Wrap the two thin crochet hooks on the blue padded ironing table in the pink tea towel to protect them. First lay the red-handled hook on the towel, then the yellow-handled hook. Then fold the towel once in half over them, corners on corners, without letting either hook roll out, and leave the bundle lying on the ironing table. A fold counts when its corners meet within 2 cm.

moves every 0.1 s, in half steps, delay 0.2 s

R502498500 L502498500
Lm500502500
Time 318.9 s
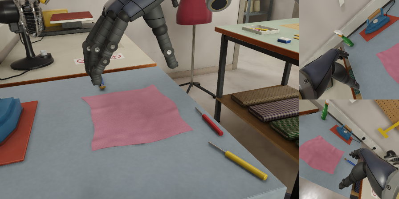C527 R505519441500600500404500472096t515488623i521606624m504606625r487607622l472604602e564519497 L493530338500600500596500528096t515512623i521394624m504394625r487393622l472396602e580526344

Li498500500m500519499r500511501l500502501
Li496500500m500544485r500542494l502524507
Li495500500m501556462r502564467l506554496
Lm502542456r503552448l507562468
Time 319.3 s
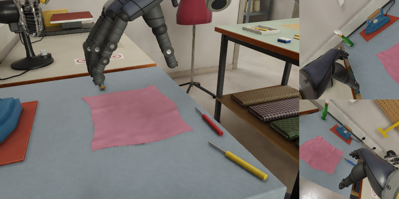C527 R505519441500600500404500472096t515488623i521606624m504606625r487607622l472604602e564519497 L493530338500600500596500528096t515512623i520394624m504405625r487400622l472397603e580526344

Li498500500m502519468r502525456l504539454
Lm501504487l502512462
Lm501501494r500500495l500500484
L504500498t500499500i500501500m500500495r500499495l501499494
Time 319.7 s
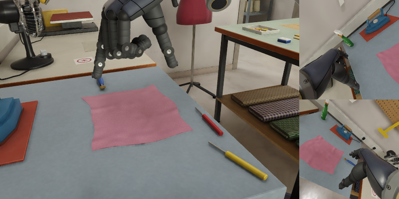C527 R505519441500600500404500472096t515488623i521606624m504606625r487607622l472604602e564519497 L493530338500600500596500528071t515512623i516396624m506456580r490461572l478462570e580526344

R494504500 L510506506t500491501i499509501
R478514507 L518514516t500487501i500512501
R462524511 L529524527t500486500i500515496
R448530515500498500500 L537530537t500488494i500514490
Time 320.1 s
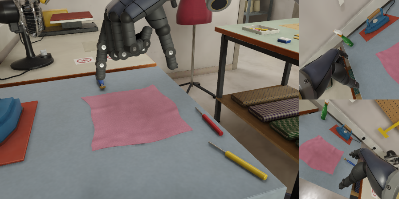C527 R503520441500600500404500472096t515488623i521606624m504606625r487607622l472604602e564519497 L494531339500600500596500529064t515507624i515401625m506456574r490460567l479461559e581527344

R438534517 L541538543t500487486i501514483
R432538520 L545542547t501489484i501511487
R429542522 L547544549500502500500t501490488i501510493
R429542522500498502500e486492498 L549546549t501488494i501509498
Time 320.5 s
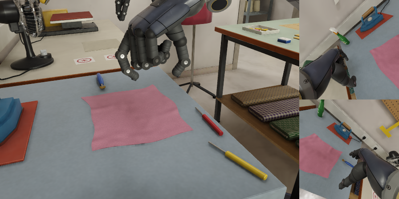C527 R491527445501600500404501471096t515488623i521606624m504606625r487607622l472604602e564519496 L502539347500600500596500529035t516489615i516421612m506456574r490460567l479461559e589532347

R428542520e480488498 L549546549t500496498i500501499r500500499
R429542522e476488495 L547548549t500490497i501508497m500500497r500500497l500500498
R429544522e474490491 L547548547t500499499i500502500m500500501r500500499l500500501
R428544520e470486489 L547548547t500499500m500500501l500500501
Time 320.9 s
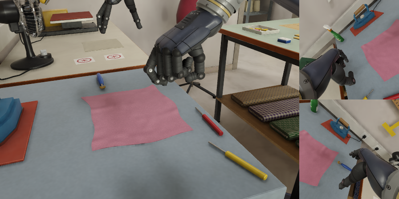C527 R475537450501600500405501469096t515488623i521606624m504606625r487607622l472604602e560518496 L512549359500600500596500528021t517479607i517428607m506456574r490460566l479461559e601538350

R430542520500498504500 L547548547t501500501r500500501
R434542520 L545550547t501496499i501506498m500500499r500500499l500500499
R442540515 L545552547t500498500i500500501m500499500r500500501l500501500
R452534511500500502500 L545552545i500499500m500500501
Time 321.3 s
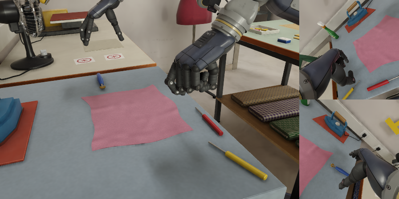C527 R459547454501600500405501469096t515488623i521606624m504606625r487607622l472604602e554515493 L522560369500600500596500528017t517476606i517431608m506457574r490460566l479461560e613541351

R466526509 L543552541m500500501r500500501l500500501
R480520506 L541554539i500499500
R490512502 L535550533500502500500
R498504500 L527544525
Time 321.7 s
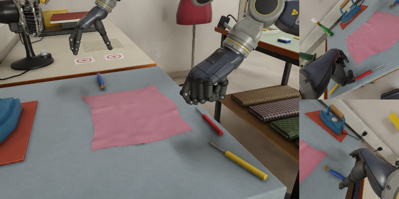C527 R449555457501600500405501468096t515488623i521606624m504606625r487607622l472604602e548512490 L531571379500600500596500528015t517474606i517432607m506456575r490460566l478461560e623541351

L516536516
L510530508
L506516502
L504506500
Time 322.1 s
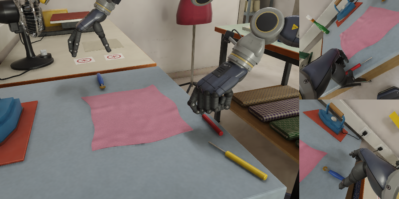C527 R448556457500600500405500468096t515488623i521606624m504606625r487607622l472604602e547512489 L535581384500600500596500527015t517474606i517432608m506456575r490460566l478461560e627541350

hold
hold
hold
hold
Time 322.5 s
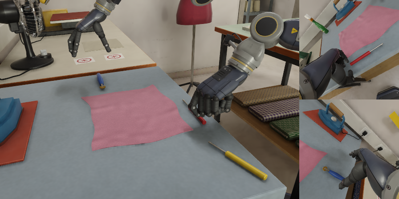C527 R448556457500600500405500468096t515488623i521606624m504606625r487607622l472604602e547512489 L535582384500600500596500527015t517474606i517432608m506456575r490460566l478461560e628541350

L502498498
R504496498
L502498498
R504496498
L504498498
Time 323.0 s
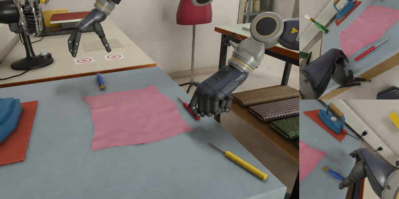C527 R448556457500600500405500468096t515488623i521606624m504606625r487607622l472604602e547512489 L535582384500600500596500527015t517474606i517432608m506456575r490460566l478461560e628541350

hold
L500498502
L494492512
L487488528
L477490545502500500500
L469494557
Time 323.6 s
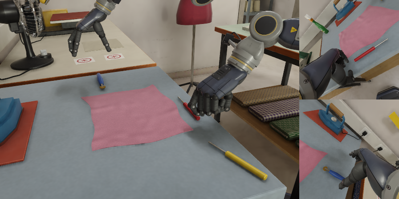C527 R448556457500600500405500468096t515488623i521606624m504606625r487607622l472604602e547512489 L535581385500600500596500527015t517474606i517432608m506456575r490460566l478461560e627541350

L469498559
L473502553
L481506538
L489508524
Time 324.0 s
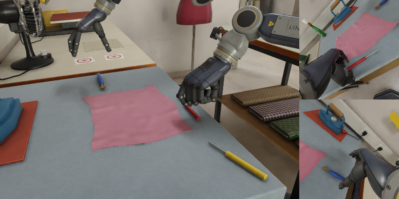C527 R448556457500600500405500468096t515488623i521606624m504606625r487607622l472604602e547512489 L528580397500600500596500527015t517474606i517432608m506456575r490460566l478461560e614541353

L496504510
L500500502
hold
hold
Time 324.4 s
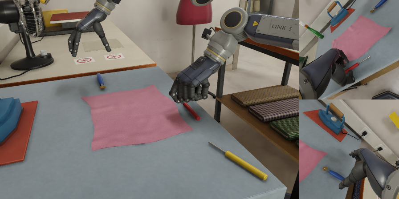C527 R448556457500600500405500469096t515488623i521606624m504606625r487607622l472604602e547512489 L525582403500600500596500527015t517474606i517432608m506456575r490460566l478461560e608540355

hold
L504504498500498500500
L504510498
L502512498
L502510498
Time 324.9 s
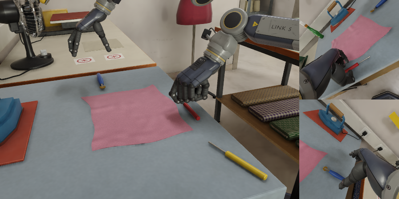C527 R448556457500600500405500468096t515488623i521606624m504606625r487607622l472604602e547512489 L525583403500600500596500528015t517474606i517432608m506456575r490460566l478461560e608540355

L502508498
L502510498
L502510498
L502510498
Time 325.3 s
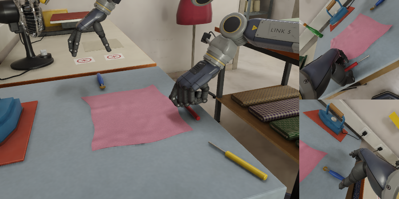C527 R448556457500600500405500468096t515488623i521606624m504606625r487607622l472604602e547512489 L525585403500600500596500528015t517474606i517432608m506456575r490460566l478461560e608540355

L502510498500498502500
L502510500
L504510500
L502510498
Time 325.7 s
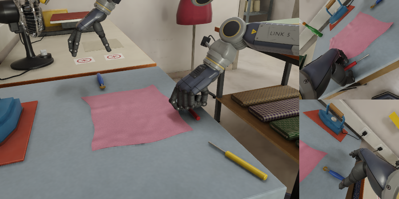C527 R448556457500600500405500468096t515488623i521606624m504606625r487607622l472604602e547512489 L525588403500600500596500529015t517474606i517432608m506456575r490460566l478461560e608540355

L502512498
L504498498
hold
hold
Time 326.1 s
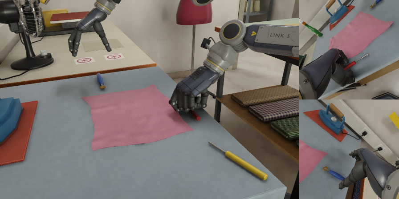C527 R449556457500600500405500468096t515488623i521606624m504606625r487607622l472604602e547512489 L525589403499600500596501529015t517474606i517432607m506456575r490460566l478461560e608540355

hold
Li499499501
hold
Li499499501
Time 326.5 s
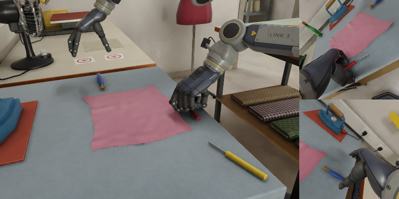C527 R448556457500600500405500468096t515488623i521606624m504606625r487607622l472604602e547512489 L525588403500600500596500529015t517474606i517432607m506457575r490460566l478461560e609540355

hold
Lt501495500i501505500
hold
L502502500
Li500505500
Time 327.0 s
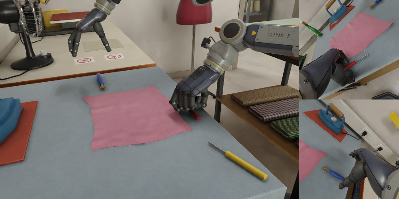C527 R448556457500600500405500468096t515488623i521606624m504606625r487607622l472604602e547512489 L525588403499600500596500529012t517472606i517434608m506457575r490460566l478461560e609540355

Lt500499500
Lt500499500i500504500
Lt500497500i501504500
Lt500496500i501504500
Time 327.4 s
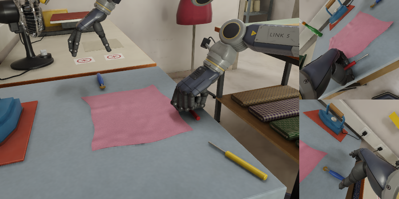C527 R448556457500600500405500468096t515488623i521606624m504606625r487607622l472604602e547512489 L525588403499600500596500529006t518469606i518439607m506457575r490460566l478461560e608540355

Lt500496500i500504501
Lt500497500i500504501
Lt500500499i500501499m500500499r500500499l501500499
Lt501498498i501503498m500500497r500500497l501500497
L504498498
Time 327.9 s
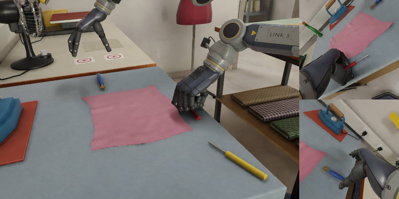C527 R448556457500600500405500468096t515488623i521606624m504606625r487607622l472604602e547512489 L525588403499600500596501529001t517466607i518443608m506457575r490460566l478461560e608540355

L504490498t500496499i500504499m500500497r500500497l501500497
L502480498m500500497r500500497l501500497
L502474498i500503499m500500497
L500470498t500496498i501504498m500500497r500500497l500500498
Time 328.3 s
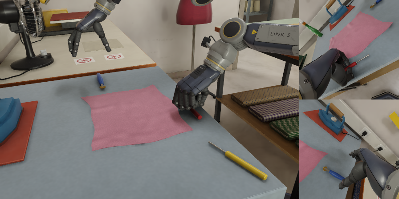C527 R448556457500600500405500468096t515488623i521606624m504606625r487607622l472604602e547512489 L525587403500600500596500529000t518465606i519444607m506457571r490460563l479461557e609540355

L500464498m500500497l500499498
L502468500m500500497r500499498
L504484500
Lm500499498r500499499l500499499
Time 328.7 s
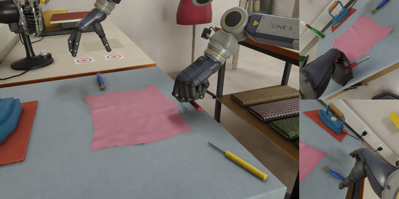C527 R448556457500600500405500468096t515488623i521606624m504606625r487607622l472604602e547512489 L525580403499600500596500529000t518465606i519444608m506456567r490460560l479460554e608540355

L502498498
hold
L498492498t500497499r500499499
L488478498
L472466499
